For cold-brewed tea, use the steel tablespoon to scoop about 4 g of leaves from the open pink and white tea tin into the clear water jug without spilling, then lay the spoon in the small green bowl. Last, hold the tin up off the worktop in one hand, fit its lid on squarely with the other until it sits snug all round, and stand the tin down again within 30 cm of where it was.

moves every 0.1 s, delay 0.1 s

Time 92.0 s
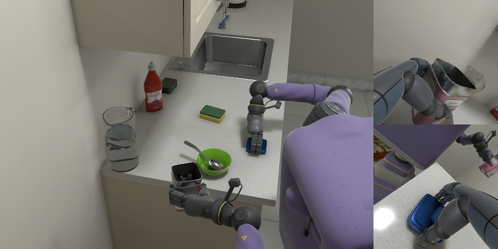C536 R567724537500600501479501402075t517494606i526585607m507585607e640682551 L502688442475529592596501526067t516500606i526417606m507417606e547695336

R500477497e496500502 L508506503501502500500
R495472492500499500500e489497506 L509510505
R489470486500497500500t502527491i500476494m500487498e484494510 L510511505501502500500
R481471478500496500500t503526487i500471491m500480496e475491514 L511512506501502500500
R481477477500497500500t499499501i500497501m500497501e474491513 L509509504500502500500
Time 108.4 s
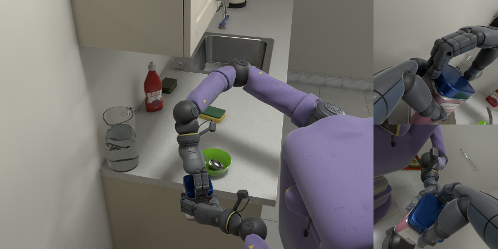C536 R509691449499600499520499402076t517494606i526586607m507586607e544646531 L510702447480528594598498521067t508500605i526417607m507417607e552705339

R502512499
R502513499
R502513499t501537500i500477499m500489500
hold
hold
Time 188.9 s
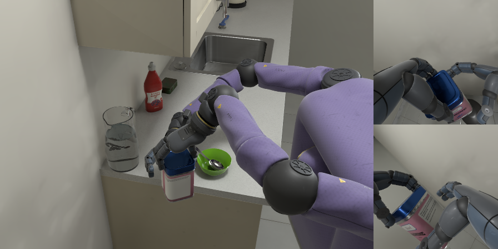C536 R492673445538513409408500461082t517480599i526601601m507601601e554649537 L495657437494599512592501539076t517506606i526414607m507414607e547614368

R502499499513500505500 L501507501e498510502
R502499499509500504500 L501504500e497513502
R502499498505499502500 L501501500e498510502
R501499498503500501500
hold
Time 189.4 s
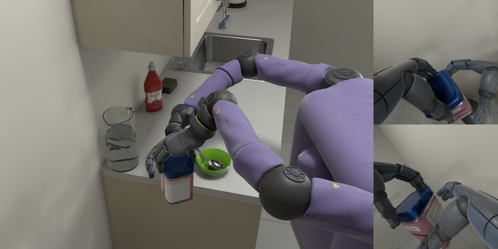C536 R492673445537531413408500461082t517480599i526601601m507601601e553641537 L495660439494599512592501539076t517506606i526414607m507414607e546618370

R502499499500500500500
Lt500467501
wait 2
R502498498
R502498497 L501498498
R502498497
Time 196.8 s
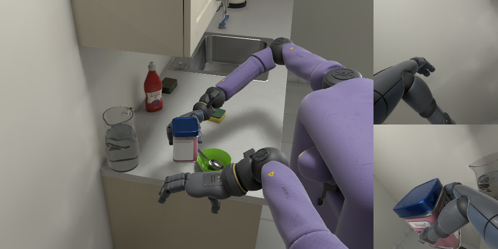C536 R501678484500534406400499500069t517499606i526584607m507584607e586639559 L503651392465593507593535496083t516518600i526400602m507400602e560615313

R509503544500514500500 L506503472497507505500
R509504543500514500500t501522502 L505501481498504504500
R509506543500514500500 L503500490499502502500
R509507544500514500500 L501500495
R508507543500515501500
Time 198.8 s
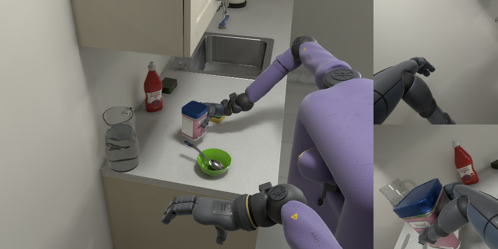C536 R509705545439533428424498564070t517498606i526584607m507584607e604639563 L505653379458591507589542484083t516518600i526400602m507400602e571620300

hold
hold
hold
R501497499
hold
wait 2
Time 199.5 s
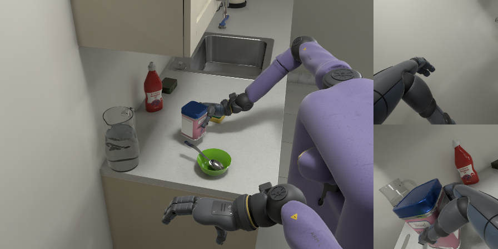C536 R509705545439533428424498564070t517497606i526583608m507583608e604639563 L505653379458591507589542484083t516518600i526400602m507400602e571620300

R501500499
R501504499
R502508499
R502510499
R501509500
R501506499
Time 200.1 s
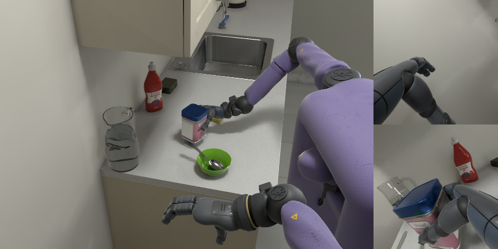C536 R509708545439533428424498564070t517497606i526583608m507583608e601640562 L505653379458591507589542484083t516518600i526400602m507400602e571620300

hold
R501499499
hold
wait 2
R501499499
R501501499
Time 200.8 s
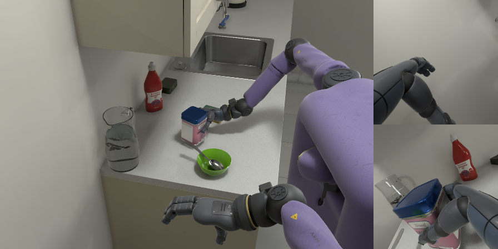C536 R509711545439533428424498564070t517497606i526583608m507583608e599641562 L505653379458591507589542484083t516518600i526400602m507400602e571620300

R501503499
R502503499
R502502499
R501502500
R501502500
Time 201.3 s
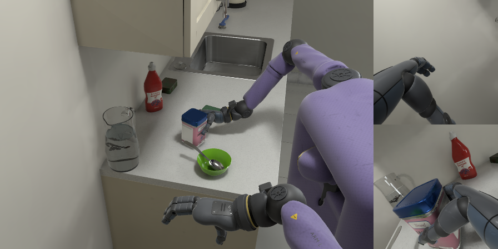C536 R509713545439533428423498564070t517497606i526583608m507583608e597642562 L505653379458591507589542484083t516518600i526400602m507400602e571620300

R501503499
R501503499
R501503499
R501502499e500505498
R501502499e500504499
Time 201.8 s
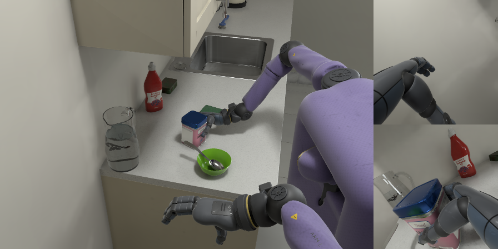C536 R509716545439533428423498564070t517497606i526583608m507583608e595643561 L505653379458591507589542484083t516518600i526400602m507400602e571620300

R502503500
R502503500
R501498499 L501499499
hold
Rt498524502m500485500
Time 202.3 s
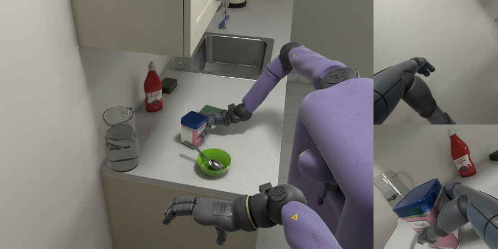C536 R509716545439533428424498564070t518497606i526583608m507583608e595644561 L505653379458591507589542484083t516518600i526400602m507400602e571620300

R502498500
hold
hold
Rt499516502i500483500m500490501
Rt500504501i500496500m500498500
R501499499501501500500t500498500i500501500m500501500
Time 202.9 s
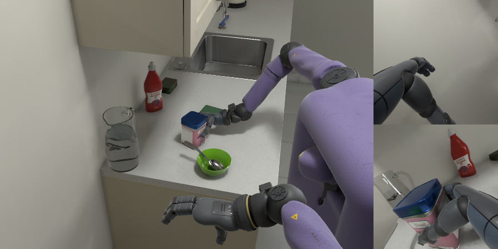C536 R509716545439533428424499564071t517497606i526584608m507584608e595644561 L505653379458591507589542484083t516518600i526400602m507400602e571620300

Rt500497499i500503500m500503500
R502498499500500500500t500495498i500506499m500506499
Rt499484492i500519491m500515493
Rt501483492i500517491m500514493
Rt499488494i500511494m500510494
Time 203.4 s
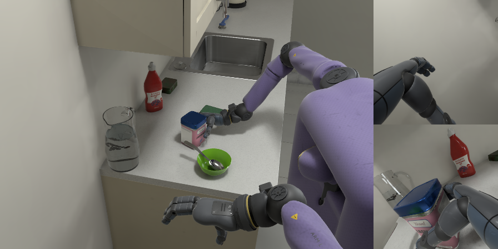C536 R509716545438534429424498565082t517485602i526597604m507597604e595644561 L505653379458591507589542484083t516518600i526400602m507400602e571620300

Rm500504497
Rt499499499
Rt500500499
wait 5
R501498500
R502497501
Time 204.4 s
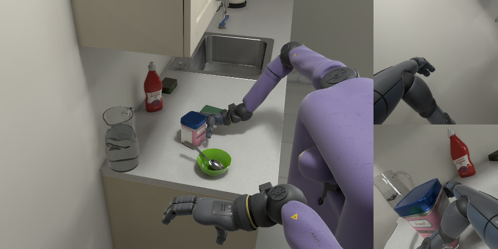C536 R509716545438534429424498565082t517477597i526604599m507604599e595644561 L505653379458591507589542484083t516518600i526400602m507400602e571620300

R505496504
R508494507
R510492510
R513488513
R516483516
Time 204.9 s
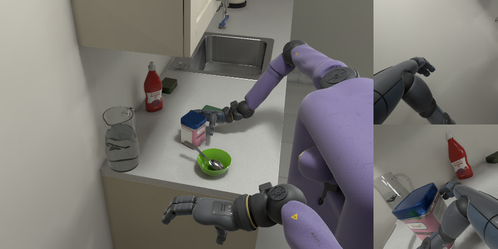C536 R512714548438534429424498565082t517477597i526604599m507604599e598642562 L505653379458591507589542484083t516518600i526400602m507400602e571620300

R517478517501500500500
R517473517502500499500
R515469515503500498500
R514466514504499496500
R513464512506499495500
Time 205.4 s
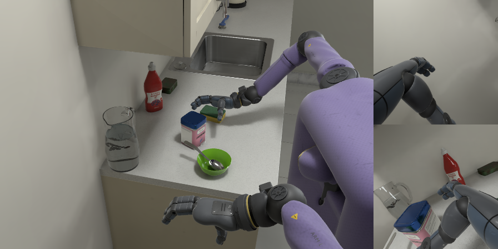C536 R521701559439538430424498565082t517477597i526604599m507604599e614631563 L505652379458591507589542484083t516518600i526400602m507400602e571620300

R512463511507500494500
R510467509507500494500
R508473507505500495500
R506480504503500497500
R504487502502500499500
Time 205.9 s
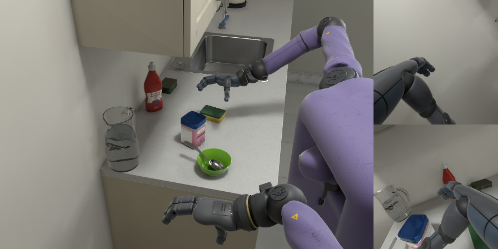C536 R525686564444550435424499565082t517477597i526604599m507604599e623621561 L505652379458591507589542484083t516518600i526400602m507400602e571620300

hold
R502497500
hold
hold
hold
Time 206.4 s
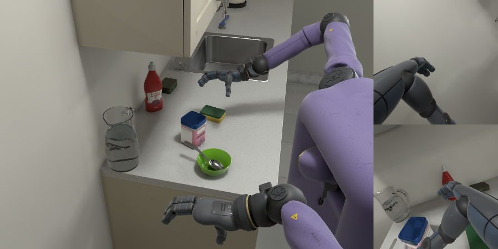C536 R526683565444552436424498565082t517477597i526604599m507604599e624618560 L505653379458591507589542484083t516518600i526400602m507400602e571620300

hold
R501500499
hold
hold
hold
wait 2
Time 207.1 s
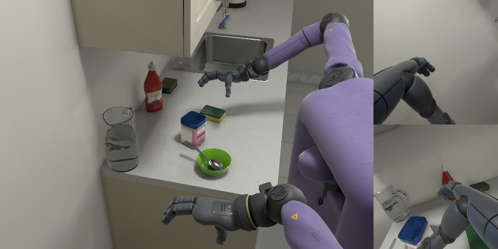C536 R526684565444552435424498565082t517477597i526604599m507604599e624618560 L505653379458591507589542484083t516518600i526400602m507400602e571620300

hold
hold
hold
hold
hold
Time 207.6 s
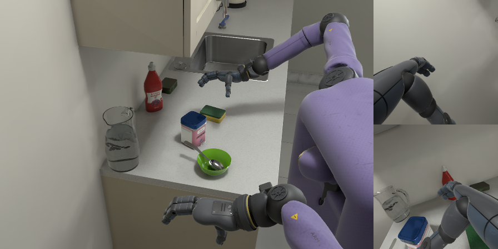C536 R526684565444552435424498565082t517477597i526604599m507604599e624618560 L505653379458591507589542484083t516518600i526400602m507400602e571620300

done
